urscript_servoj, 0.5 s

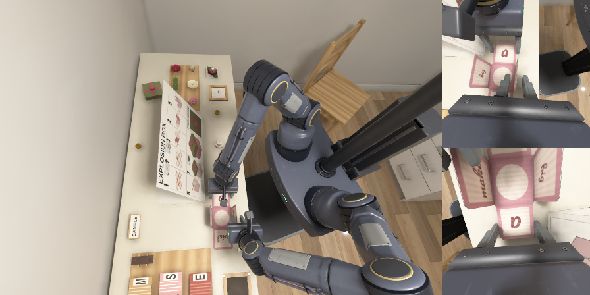R joints -25 49 -9 111 -14 22 138, 418 -40 13, 4 15 -99, 96 -28 0, 75. L joints 5 37 6 114 20 35 55, 400 75 76, -8 -58 -81, -95 28 -11, 26. Torso joints 533. Base. Camera 567 146 923, -22 -39 -89, -94 32 9
servoj([-0.4293, 0.8631, -0.1499, 1.9329, -0.2471, 0.3826, 2.4085]) # right
rq_move(81) # right
servoj([0.0927, 0.6531, 0.1029, 1.9887, 0.3563, 0.6116, 0.9547]) # left
rq_move(195) # left
set_torso([0.533])
set_base([0.000, 0.000, 0.0000])

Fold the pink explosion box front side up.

servoj([-0.4307, 0.8640, -0.1515, 1.9340, -0.2479, 0.3790, 2.4095]) # right
rq_move(87) # right
servoj([0.0925, 0.6638, 0.1046, 1.9881, 0.3586, 0.6029, 0.9524]) # left
rq_move(255) # left
